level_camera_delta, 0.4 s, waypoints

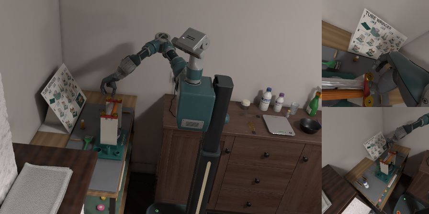R -201 912 1582, 0 100 1, -91 0 41, 33, tips 15 23 124, 24 71 125, 6 71 126, -10 41 65, -22 40 59. Base. Camera 1194, 5 52 85, 99 -10 0

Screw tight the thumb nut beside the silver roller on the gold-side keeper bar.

R501497500500494500500t500500500i501500500m500500500r500500501l500500500 B500500500
